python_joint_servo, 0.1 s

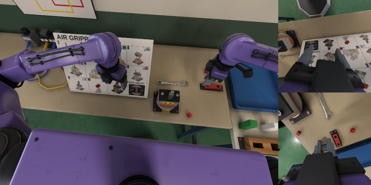R joints 112 65 56 117 -63 -87 0, 442 -272 139, 0 -1 -100, 97 -26 0, 17. L joints 69 49 107 130 -57 -123 -77, 368 132 174, 0 0 -100, 30 95 0, 70. Torso joints 837. Base. Head 6 66. Camera 110 6 679, 41 4 -91, 10 -99 0
right.servo_j([1.962, 1.126, 0.969, 2.051, -1.094, -1.523, 0.007])
right.gripper.move(0.017)
left.servo_j([1.200, 0.863, 1.869, 2.269, -0.999, -2.154, -1.343])
left.gripper.move(0.070)
torso.move(0.837)
base.move(0.000, 0.000, 0.000)
head.move(0.102, 1.150)

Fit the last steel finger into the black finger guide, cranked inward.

right.servo_j([1.955, 1.036, 1.030, 2.134, -1.064, -1.536, -0.354])
right.gripper.move(0.000)
left.servo_j([1.197, 0.865, 1.870, 2.270, -1.001, -2.152, -1.345])
